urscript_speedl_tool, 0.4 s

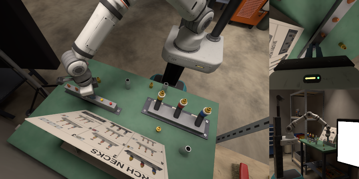R -201 540 306, 1 100 0, -28 0 96, 10. Base. Camera 609, 1 84 54, 100 -1 0

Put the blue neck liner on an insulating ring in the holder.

speedl(in_tool([-0.001, 0.000, -0.102, 0.00, 0.00, 0.00]), a=5)
rq_move(255)
set_base([0.000, 0.000, 0.000])
